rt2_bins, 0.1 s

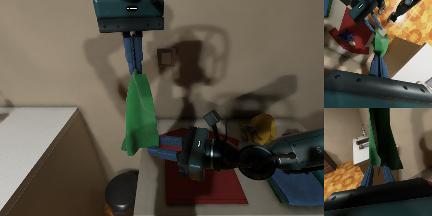R 365 44 1127, 25 95 -20, 97 -26 1, 26. L 423 91 1301, 0 1 -100, -41 91 1, 2. Base. Head 5 36. Camera 116 7 1423, 81 7 -59, 9 -100 0

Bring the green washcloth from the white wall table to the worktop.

0 128 128 128 128 128 128 211 128 128 128 128 128 128 247 128 128 128 128 128
